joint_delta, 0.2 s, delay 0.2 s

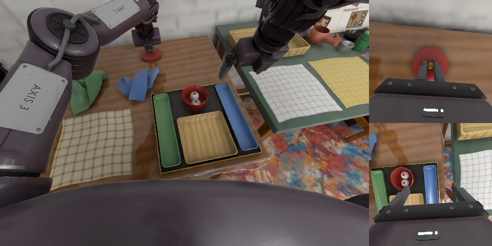R joints 138 48 -115 120 -74 16 -30, 476 -172 861, 33 7 -94, 20 -98 -1, 110. L joints 99 1 -129 29 -56 17 -38, 782 167 732, 46 10 -88, 21 -98 -1, 16. Torso joints 475. Base. Head 0 60. Camera 122 -1 1169, 50 0 -87, 0 -100 0

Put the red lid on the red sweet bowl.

L513507506517492496501495
